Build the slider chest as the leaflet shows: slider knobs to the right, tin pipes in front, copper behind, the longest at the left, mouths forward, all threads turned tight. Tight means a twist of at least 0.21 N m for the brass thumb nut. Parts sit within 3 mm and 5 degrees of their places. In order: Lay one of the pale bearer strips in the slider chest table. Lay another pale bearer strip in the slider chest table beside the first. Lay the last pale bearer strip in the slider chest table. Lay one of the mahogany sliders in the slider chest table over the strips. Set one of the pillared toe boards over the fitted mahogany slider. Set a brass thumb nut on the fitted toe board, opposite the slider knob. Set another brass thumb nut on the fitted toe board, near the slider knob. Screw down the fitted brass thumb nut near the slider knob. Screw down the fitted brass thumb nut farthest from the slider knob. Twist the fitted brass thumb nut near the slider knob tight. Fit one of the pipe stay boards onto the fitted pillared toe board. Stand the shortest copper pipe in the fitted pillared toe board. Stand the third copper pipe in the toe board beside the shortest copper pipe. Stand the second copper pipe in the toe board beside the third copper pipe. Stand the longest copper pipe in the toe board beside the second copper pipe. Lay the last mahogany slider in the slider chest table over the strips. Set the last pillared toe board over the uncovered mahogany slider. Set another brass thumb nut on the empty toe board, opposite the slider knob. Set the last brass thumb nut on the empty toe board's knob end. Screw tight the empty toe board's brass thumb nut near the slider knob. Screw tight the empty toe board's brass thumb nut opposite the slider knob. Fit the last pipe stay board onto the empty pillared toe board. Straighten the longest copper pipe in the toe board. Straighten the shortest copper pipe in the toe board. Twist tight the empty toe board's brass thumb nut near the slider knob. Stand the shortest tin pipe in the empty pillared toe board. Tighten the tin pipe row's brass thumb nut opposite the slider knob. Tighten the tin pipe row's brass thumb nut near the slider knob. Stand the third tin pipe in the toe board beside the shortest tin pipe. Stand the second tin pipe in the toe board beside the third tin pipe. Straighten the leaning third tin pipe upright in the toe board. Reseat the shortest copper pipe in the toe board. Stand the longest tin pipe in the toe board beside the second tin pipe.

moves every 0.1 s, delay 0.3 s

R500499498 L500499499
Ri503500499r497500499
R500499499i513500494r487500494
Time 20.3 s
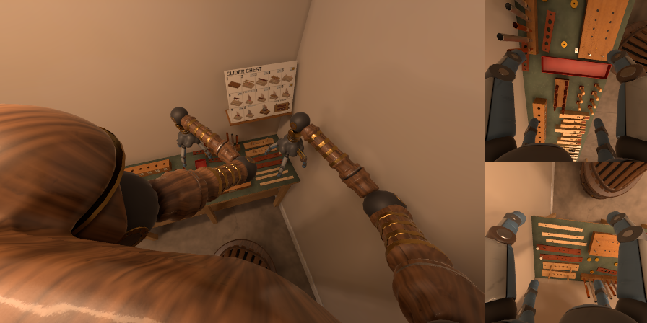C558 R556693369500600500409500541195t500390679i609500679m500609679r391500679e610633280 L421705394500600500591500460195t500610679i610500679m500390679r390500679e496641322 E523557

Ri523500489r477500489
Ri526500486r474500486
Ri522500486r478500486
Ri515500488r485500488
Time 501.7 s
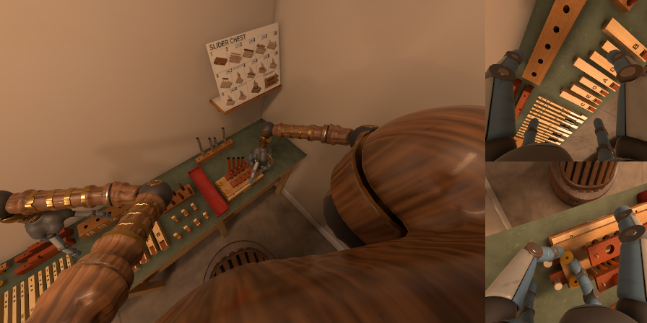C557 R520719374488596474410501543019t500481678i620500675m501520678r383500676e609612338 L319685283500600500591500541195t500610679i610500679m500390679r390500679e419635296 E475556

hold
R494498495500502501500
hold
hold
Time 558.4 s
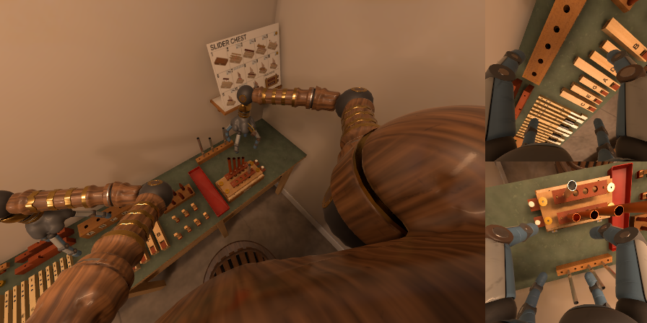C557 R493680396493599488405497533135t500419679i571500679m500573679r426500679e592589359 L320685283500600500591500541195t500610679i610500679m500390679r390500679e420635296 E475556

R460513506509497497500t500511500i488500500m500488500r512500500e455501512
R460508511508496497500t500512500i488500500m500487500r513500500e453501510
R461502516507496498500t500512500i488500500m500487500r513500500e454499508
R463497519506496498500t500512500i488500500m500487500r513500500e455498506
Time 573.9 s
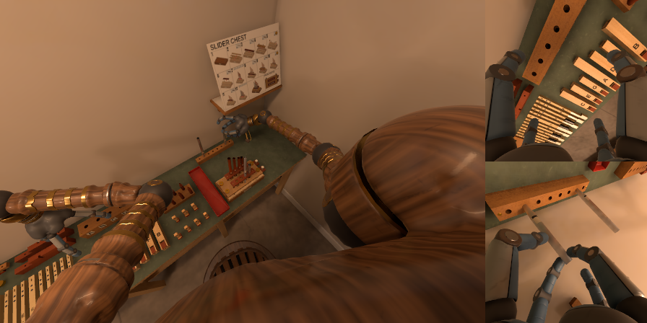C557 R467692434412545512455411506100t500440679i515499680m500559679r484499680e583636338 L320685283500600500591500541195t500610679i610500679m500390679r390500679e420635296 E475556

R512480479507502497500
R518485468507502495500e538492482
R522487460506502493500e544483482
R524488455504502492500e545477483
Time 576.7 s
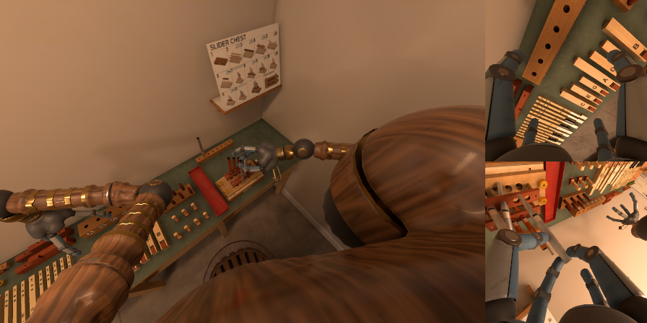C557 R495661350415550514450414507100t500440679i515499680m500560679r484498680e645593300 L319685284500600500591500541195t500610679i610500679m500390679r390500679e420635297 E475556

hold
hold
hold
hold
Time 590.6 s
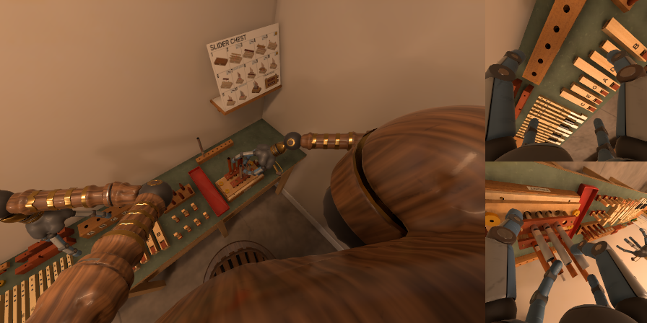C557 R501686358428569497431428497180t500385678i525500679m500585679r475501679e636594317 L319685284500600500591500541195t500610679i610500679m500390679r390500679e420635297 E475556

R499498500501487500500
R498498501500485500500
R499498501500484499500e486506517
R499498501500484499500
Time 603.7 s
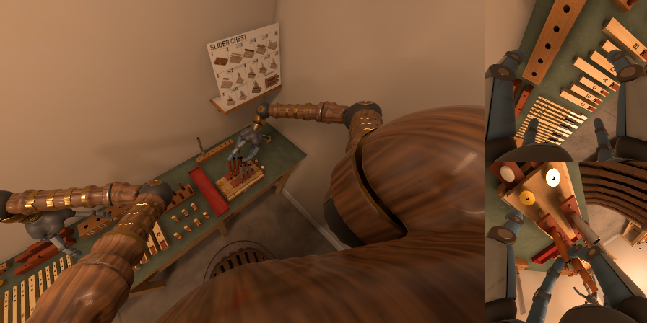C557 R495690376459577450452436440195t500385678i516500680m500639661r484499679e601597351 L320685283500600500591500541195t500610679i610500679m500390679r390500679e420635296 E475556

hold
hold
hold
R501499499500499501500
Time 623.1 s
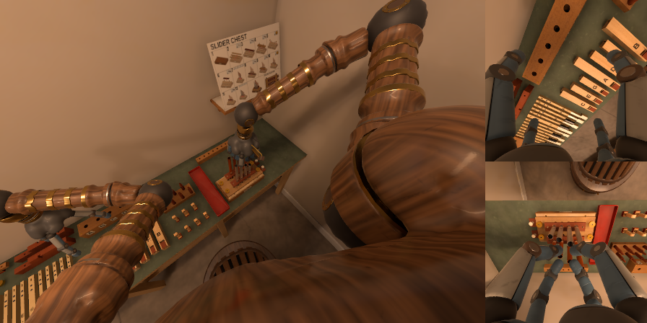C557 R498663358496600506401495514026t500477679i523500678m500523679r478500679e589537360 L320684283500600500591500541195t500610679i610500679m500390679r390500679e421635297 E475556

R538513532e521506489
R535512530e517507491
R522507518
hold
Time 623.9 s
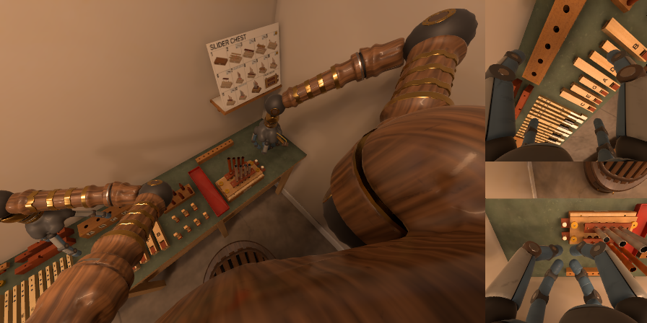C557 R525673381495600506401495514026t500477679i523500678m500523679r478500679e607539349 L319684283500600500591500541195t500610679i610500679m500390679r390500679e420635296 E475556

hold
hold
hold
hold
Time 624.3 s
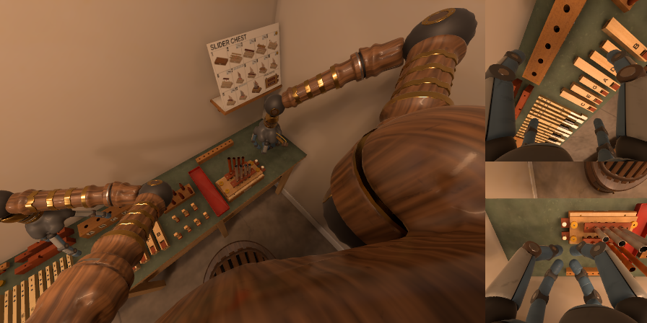C557 R525673381496600506401495514026t500477679i523500678m500523679r478500679e607539350 L320685283500600500591500541195t500610679i610500679m500390679r390500679e420635296 E475556

hold
hold
hold
hold
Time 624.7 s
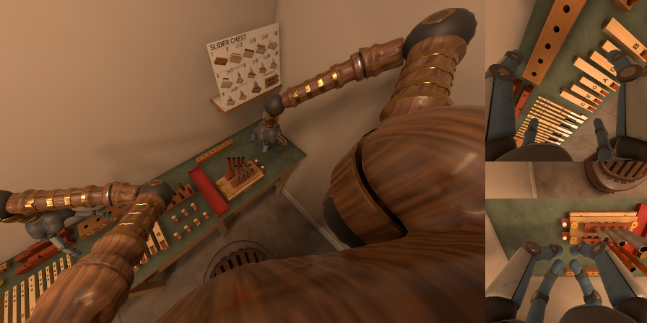C557 R525673381496600506401495514026t500477679i523500678m500523679r478500679e607539350 L320685283500600500591500541195t500610679i610500679m500390679r390500679e420635296 E475556

hold
hold
hold
hold
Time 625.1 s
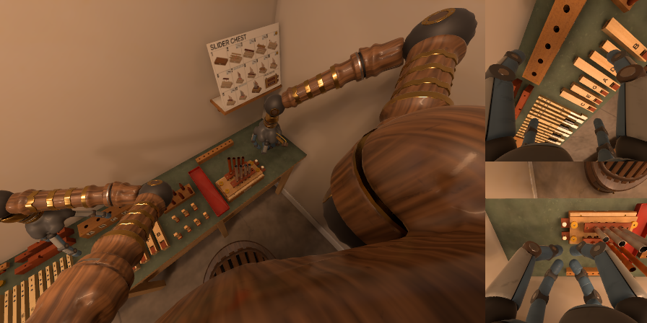C557 R525673381496600506401495514026t500477679i523500678m500523679r478500679e607539350 L320685283500600500591500541195t500610679i610500679m500390679r390500679e420635296 E475556

done
